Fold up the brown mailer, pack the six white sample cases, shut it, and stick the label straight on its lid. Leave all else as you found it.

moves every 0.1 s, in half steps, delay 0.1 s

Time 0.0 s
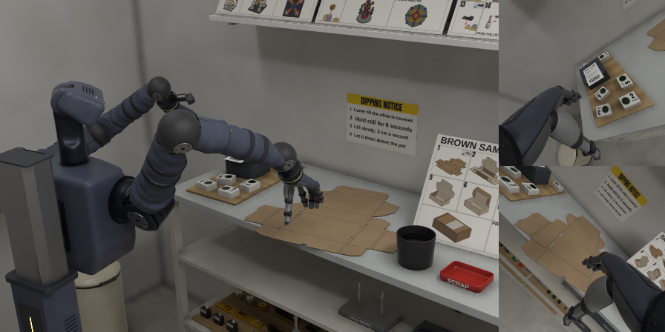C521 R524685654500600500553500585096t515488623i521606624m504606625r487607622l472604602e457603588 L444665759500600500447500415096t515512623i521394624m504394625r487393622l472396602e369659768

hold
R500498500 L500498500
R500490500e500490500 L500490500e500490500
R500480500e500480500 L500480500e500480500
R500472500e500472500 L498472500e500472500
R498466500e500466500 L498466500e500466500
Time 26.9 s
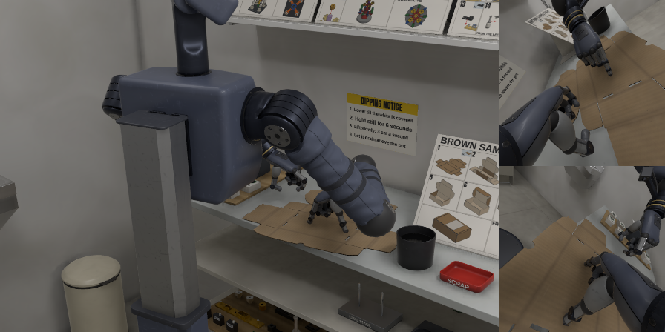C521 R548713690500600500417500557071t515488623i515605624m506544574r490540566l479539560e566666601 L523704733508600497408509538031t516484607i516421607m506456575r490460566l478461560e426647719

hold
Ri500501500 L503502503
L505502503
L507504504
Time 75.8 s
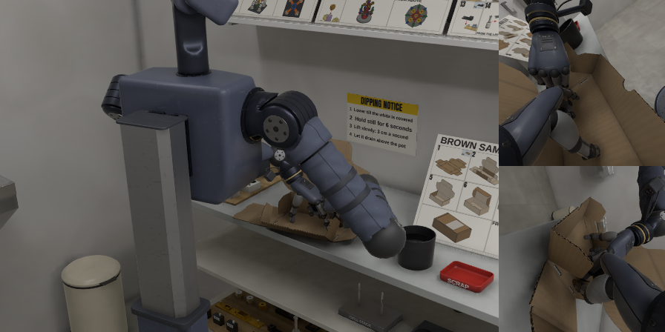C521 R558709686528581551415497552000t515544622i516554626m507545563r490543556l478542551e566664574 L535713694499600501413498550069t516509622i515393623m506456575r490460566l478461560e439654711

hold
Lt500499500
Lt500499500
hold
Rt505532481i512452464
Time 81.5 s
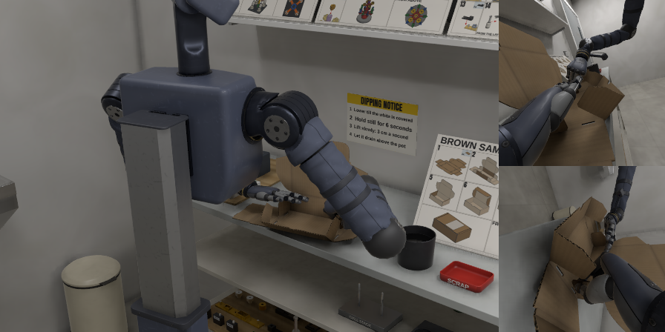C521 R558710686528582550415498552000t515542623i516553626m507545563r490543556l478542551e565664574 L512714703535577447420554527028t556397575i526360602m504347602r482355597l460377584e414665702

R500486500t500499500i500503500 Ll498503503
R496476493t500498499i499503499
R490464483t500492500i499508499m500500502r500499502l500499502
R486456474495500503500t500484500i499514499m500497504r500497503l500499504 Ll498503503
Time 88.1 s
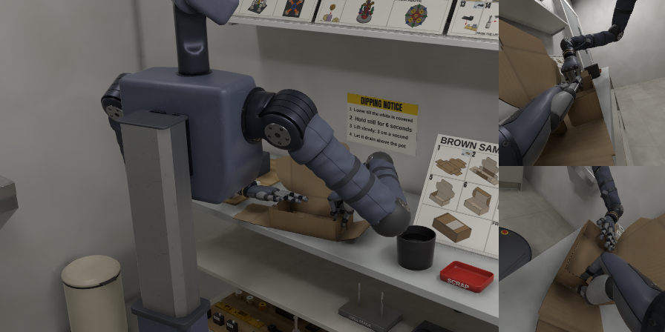C521 R556707680498600501415498553000t513541623i517551625m506544565r490541558l479540553e572661592 L512714703535577447420554527029t556397575i526360601m504347602r482355597l460377586e414664702

Rt509539476m500501498r500501499l500501499
hold
L500518502
Rt510539476r499501499l500501499 L501518504492500506500
L503520505495498503500
L503524505498498501500l499502502
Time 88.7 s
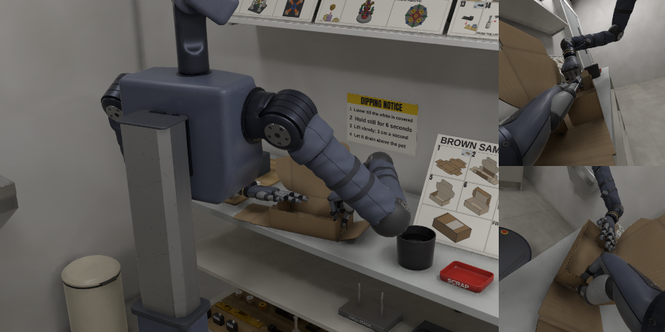C521 R556707680498600501415498553000t513541623i517551625m506545562r490542556l478541551e572661592 L513714704535578447421554528029t556397575i526360601m504347602r482355597l460377585e415664703

L503526503500500502500
L503528503501498502500l499503503
L501530502502498500500
L501530502502498500500
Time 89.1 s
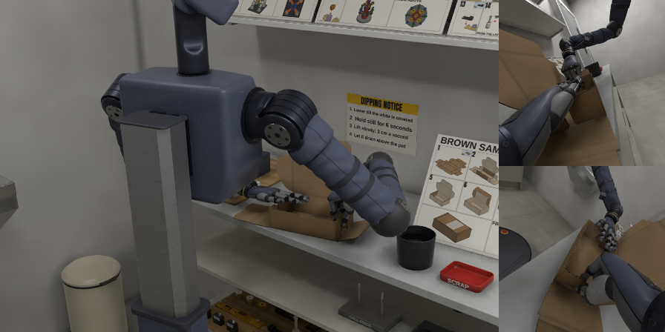C521 R556707680498600501415498553000t513541623i517551625m506545562r490542556l478542551e572661592 L514715705539579453423556530029t556397575i526360601m504347602r482355597l460377584e415665702

L501530502500498502500
L503530503500500502500
L503532503502500500500t500499500
Rt511539475i509461472r500501500 L501534502500498502500
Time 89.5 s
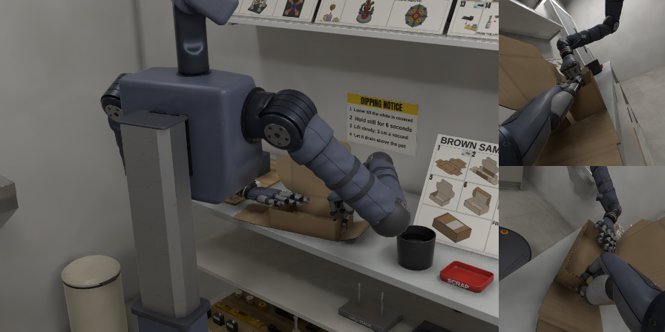C521 R556707680498600501415498553000t513541623i517551625m506545562r490542556l478542551e572661592 L515716706543581460425557534028t556396574i526360601m504347602r482355597l460377585e414666700

Lt499500501
L496530499494500507500t499500502l499503503
Lt498500502
L496530499492500506500t500501502l499503503
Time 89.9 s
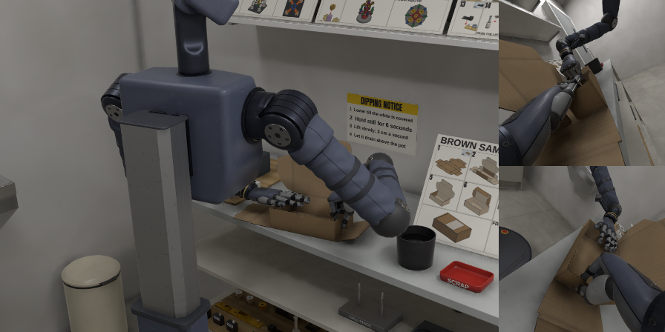C521 R556708680498600501415498553000t514540623i517551625m506545562r490543556l478542551e572661592 L516717706545581463426557535027t555395573i526360601m504347602r482355597l460378585e414667700

Lt501502502l499502502
R502504499t508528487i506472485 Lt502502502
R502500499t502507498i501493498 Lt501502503
R502496499t500499500i500501500
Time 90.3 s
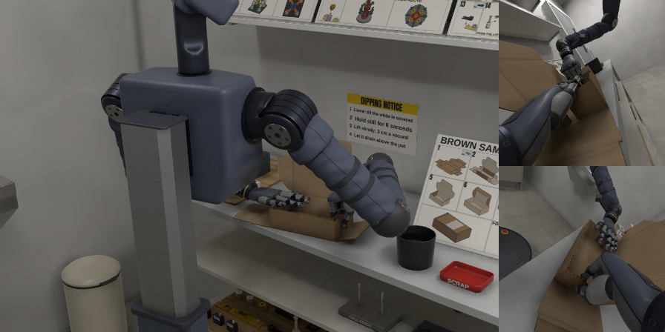C521 R556708680498600501415498553000t514540623i517551625m506545562r490543556l478542551e572661592 L516717707545581463426557535027t554395573i526360601m504347602r482355597l460378585e414667700

R503486497t500498500i500502500 Lt501502503l499501503
R505474495t501497499i500503499 Lt502503502
R512456491t501496499i500505499m500500501r500499501l500500501
R518440486t501487500i499516499m500499505r500498503l500498504
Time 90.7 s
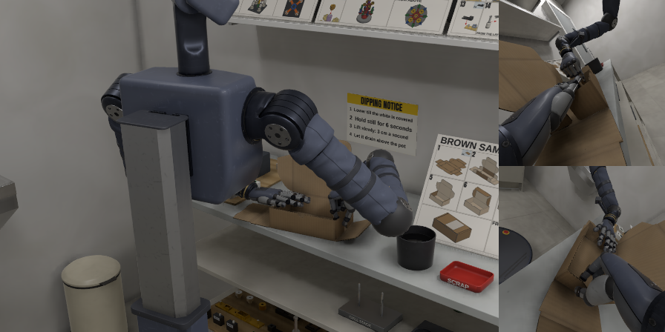C521 R556704678499600501415498553000t514537624i517554625m506545562r490543556l478542551e573660591 L516717706545581463426557535028t554396575i526360601m504347602r482355597l460376584e414667700

R521432482t500489501i498515500m500499504l500499503 Ll499502502
R518438484t501493501i499510500m500499507r500499506l501499504 Lt506503502
R510466492i499502501r500499505l500500503 Lt507503502
Rm500501504r500500503l501498505 Ll500503504
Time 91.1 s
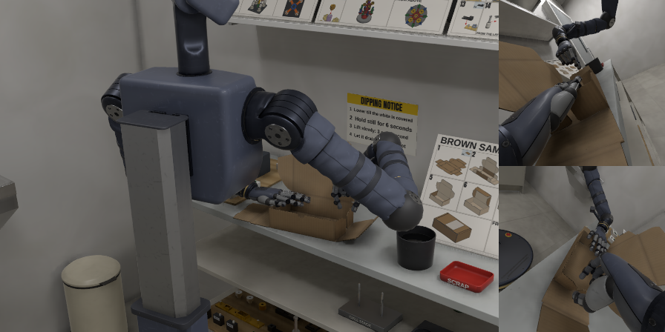C521 R560690674499600501415498553016t514526624i515569625m506544568r490541560l478541554e578655587 L516717707545581463426557535029t555396574i526360601m504347602r482355597l460377584e414666700

R503502505m500500502r500500502 Lt501501502
Rm500500502r500500502 Lt498501502l500503504
Rm500500502r500500502
Rm500500502r500500502 Lt499501502
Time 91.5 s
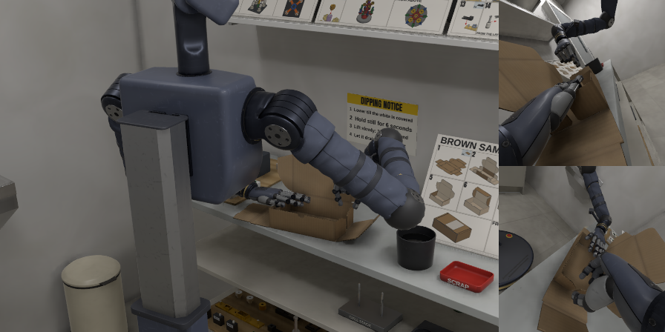C521 R560689674499600501415498553016t515525624i515569626m506543572r490541564l478539559e579654587 L516717706545581463426557535029t557397574i526360601m504347602r482355597l460376585e414666700

R503504505m500500502 Lt500501502
hold
R503504505
Lt502501501
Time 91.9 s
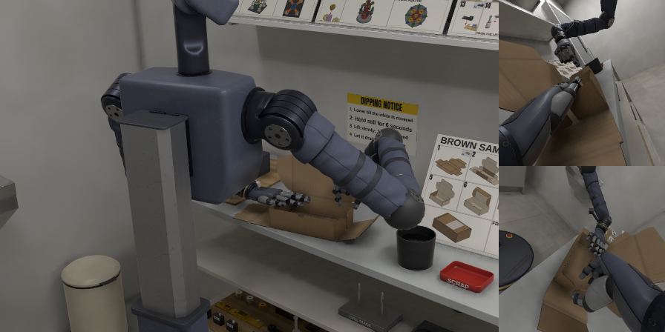C521 R560689674499600501415498553016t515525624i515569626m506543574r490541566l479539559e579654587 L516717706545581463426557535028t554396575i526360601m504347602r482355597l460376585e414666700

Ll499504503
Lt503502501
hold
hold
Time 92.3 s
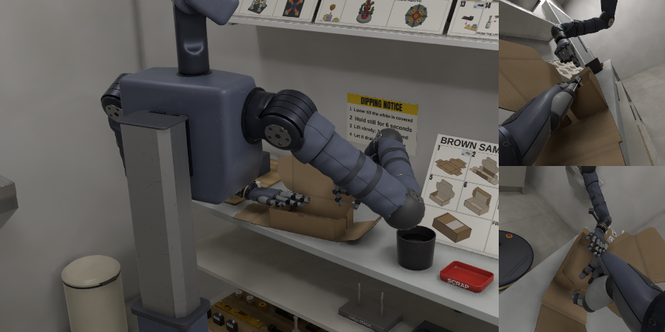C521 R560689674499600501415498553016t515525624i515569626m506543574r490541566l479539559e579654587 L516717706545581463426557535028t555395574i526360601m504347602r482355597l460379586e414667700

hold
R542506485504500507500 Lt501502503i500497496l499501501
R584510466509498514500
R600512460510498517500
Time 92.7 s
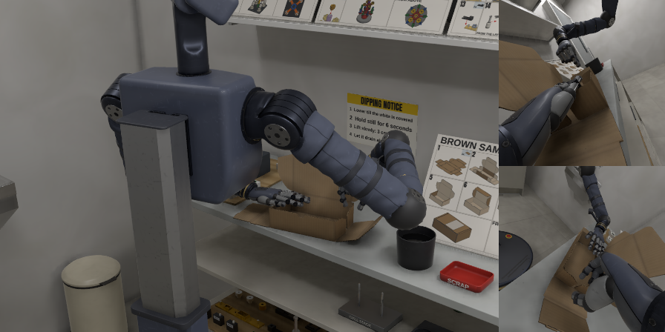C521 R566689671495600503415494553016t515525624i515569626m506543574r490541566l479539559e579653585 L516717707545581462426557535028t555396574i526359601m504347602r482355597l460378585e414666700

R598512459510498517500 Lt502502502i501497496l499501501
R597512461510498517500
R588516465508500516500 Ll499500501
R551538483506500512500
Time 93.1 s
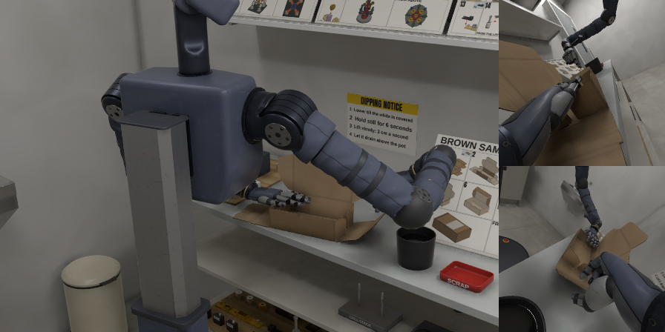C521 R587692662482598512416478550016t515525624i515569626m506543574r490541566l479539559e581650580 L516717706545581462426557535028t555396574i527359601m504347602r482355597l460377584e414666700

R512558501504500507500 L494530499
R484552515503500507500 Ll499504505
R472532524501500504500 Lt501502503l499505506
R465508529503500507500
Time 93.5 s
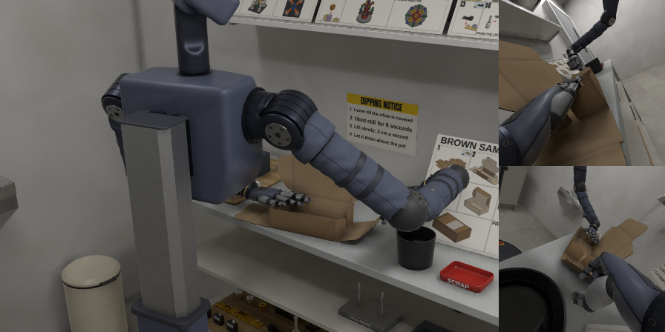C521 R588701662475596515418471550015t515525624i515569626m506543574r490541566l479539559e579653583 L516717707545581463426557535028t556396574i527359601m504347602r482355597l460376584e414666700

R463490528504500509500 Ll500504505
R463476528506500510500
R463472528507500512500i500501500 Lt501501501
R460478530509500514500 Ll500504504
